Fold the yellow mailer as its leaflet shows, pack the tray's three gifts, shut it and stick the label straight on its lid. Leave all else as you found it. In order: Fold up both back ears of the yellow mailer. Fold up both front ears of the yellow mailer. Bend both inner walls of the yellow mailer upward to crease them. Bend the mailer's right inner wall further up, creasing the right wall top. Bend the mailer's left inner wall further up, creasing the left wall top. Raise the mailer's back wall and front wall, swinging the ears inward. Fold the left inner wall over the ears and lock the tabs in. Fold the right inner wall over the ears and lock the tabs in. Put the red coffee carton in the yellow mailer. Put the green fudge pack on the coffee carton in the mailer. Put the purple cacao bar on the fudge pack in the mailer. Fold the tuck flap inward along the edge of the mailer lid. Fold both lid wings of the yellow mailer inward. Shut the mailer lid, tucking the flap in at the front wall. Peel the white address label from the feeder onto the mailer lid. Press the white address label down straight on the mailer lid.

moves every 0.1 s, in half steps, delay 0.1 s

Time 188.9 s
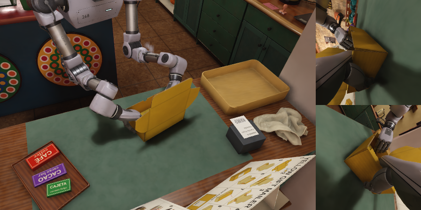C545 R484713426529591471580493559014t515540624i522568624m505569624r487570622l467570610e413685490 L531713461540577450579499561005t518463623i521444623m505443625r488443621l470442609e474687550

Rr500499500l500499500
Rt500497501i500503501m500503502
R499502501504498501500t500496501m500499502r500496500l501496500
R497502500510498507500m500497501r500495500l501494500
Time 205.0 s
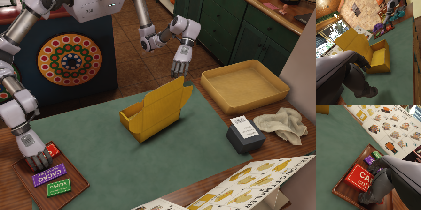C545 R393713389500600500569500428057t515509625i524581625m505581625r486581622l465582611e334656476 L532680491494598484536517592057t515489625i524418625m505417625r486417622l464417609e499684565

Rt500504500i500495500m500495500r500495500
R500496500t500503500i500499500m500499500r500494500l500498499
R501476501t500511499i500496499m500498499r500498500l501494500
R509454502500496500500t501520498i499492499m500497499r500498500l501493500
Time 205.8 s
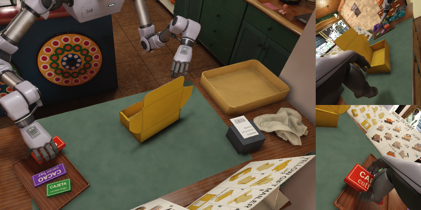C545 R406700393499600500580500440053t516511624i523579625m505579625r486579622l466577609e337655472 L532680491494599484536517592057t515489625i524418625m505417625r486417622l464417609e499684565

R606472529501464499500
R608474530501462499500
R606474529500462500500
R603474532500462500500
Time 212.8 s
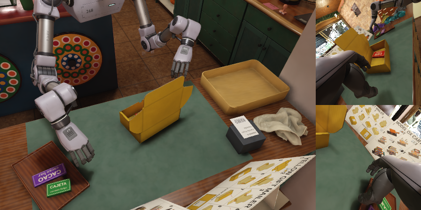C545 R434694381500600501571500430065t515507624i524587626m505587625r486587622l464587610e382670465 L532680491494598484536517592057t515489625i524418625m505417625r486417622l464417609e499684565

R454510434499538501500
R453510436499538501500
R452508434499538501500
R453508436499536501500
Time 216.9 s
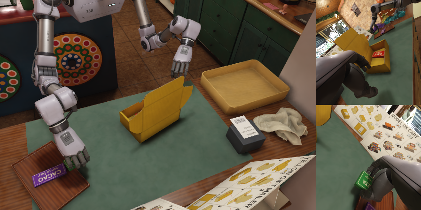C545 R438695385500600498577499436043t515517624i523576625m505575625r487575622l467570609e383672467 L532680491494599484536517592057t515489625i524418625m505417625r486417622l464417609e499684565

R543482563503462500500
R542484560503460500500
R539486558501460499500
R532490554501462499500
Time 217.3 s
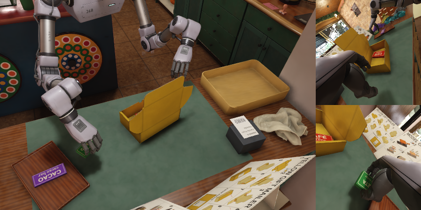C545 R446691397500600499591500459043t515517624i523576625m505575625r487575622l467570609e385674469 L532680491494599484536517592057t515489625i524418625m505417625r486417622l464417609e499684565

R528492553500462500500
R526494551501462501500
R528494550501460501500
R528494550501462499500
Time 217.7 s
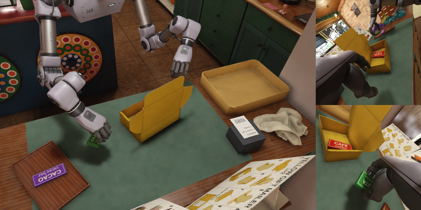C545 R450690406499600499598501482043t515517624i523576625m505575625r487575622l467570609e388675471 L532680491494599484536517592057t515489625i524418625m505417625r486417622l464417609e499684565

R528494550501462499500
R526494551501462501500
R531494550501462501500
R544496553500466500500
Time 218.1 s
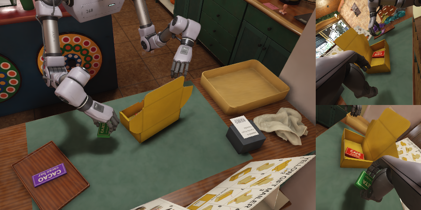C545 R456689417499600499600501509043t515517624i523576625m505575625r487575622l467570609e394677473 L532680491494599484536517592057t515489625i524418625m505417625r486417622l464417609e499684565

R558498558500468500500
R574500565500470500500
R582504564501472501500
R587504565501474501500
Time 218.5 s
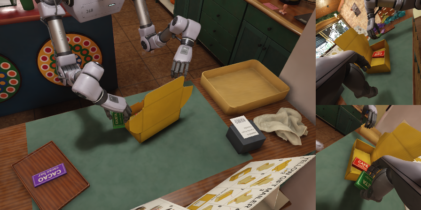C545 R470690430500600499595501531043t515517624i523576625m505575625r487575622l467570609e412677481 L532680491494599484536517592057t515489625i524418625m505417625r486417622l464417609e499684565

R588506564500476500500
R587518550500484500500
R585534534
R565554518
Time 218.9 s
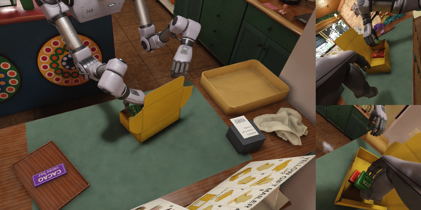C545 R488694440499600500591501542043t515517624i523576625m505575625r487575622l467570609e430674491 L532680491494599484536517592057t515489625i524418625m505417625r486417622l464417609e499684565

R543570509
R519566503
R504548498
R500534497
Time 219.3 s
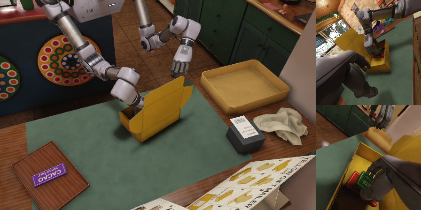C545 R494706442499600500591501542043t515517624i523576625m505575625r487575622l467570609e432674494 L532680491494599484536517592057t515489625i524418625m505417625r486417622l464417609e499684565

R499524499
hold
R497508500
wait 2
Rt501511498i500495499m500497499r500499500
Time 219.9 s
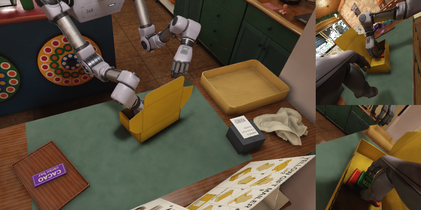C545 R494708441500600499591500542045t515516624i523576625m505575625r487575622l467570609e431675494 L532680491494598484536517592057t515489625i524418625m505417625r486417622l464417609e499684565

Rt500501500i500500501m500499500r500500501
Rt500499500i500501500m500501500r500501500l500501500
hold
Ri500501499m500501500r500501499l500502500
Rt500499500i500501500m500501500r500502500l500502500
Rt500496500i500505500m500505500r500505500l499505500
Rt500491500i501509500m500510500r499509500l498511500
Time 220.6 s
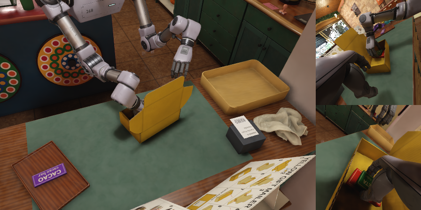C545 R494709442500600499591501542050t515514624i523579625m505578625r486578621l466573609e431675494 L532680491494598484536517592057t515489625i524418625m505417625r486417622l464417609e499684565

Rt500488500i501510500m500512500r499510500l497514500
Rt500490499i500505500m500507500r499507500
Rt500497500m500502500
Rt500502500l500501500
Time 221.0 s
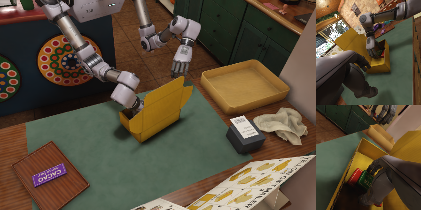C545 R494709442499600499591501542071t515502624i524588625m505589625r486588621l463588609e431675494 L532680491494598484536517592057t515489625i524418625m505417625r486417622l464417609e499684565

Rl500501500
hold
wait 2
R499476501
R496432502
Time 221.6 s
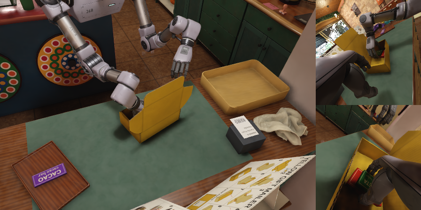C545 R494708442499600500591501542068t515505624i524588625m505589625r486588621l463589609e431675494 L532680491494598484536517592057t515489625i524418625m505417625r486417622l464417609e499684565

R492412500
R484424496
R462446485
R432460468501502499500
